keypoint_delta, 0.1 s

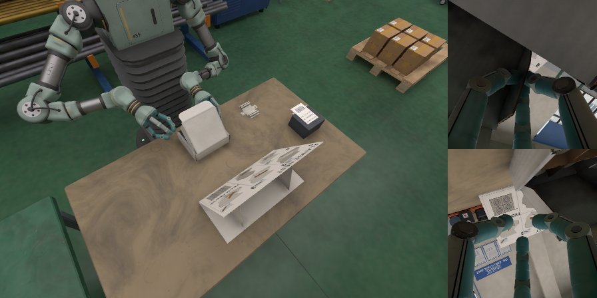R -199 723 514, 81 38 -44, 56 -71 42, 28, tips 0 -22 146, 19 11 146, -19 11 146. L 0 749 619, 60 19 -78, 27 86 42, 0, tips 0 7 145, 8 -5 145, -5 -2 146. Base. Camera 846, 3 85 52, 100 -4 0

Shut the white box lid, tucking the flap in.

R511472491484523504496528514t500498500i502501500m498501500 L499501500508532515489473485t500475482i469518472m531517470 B500500500
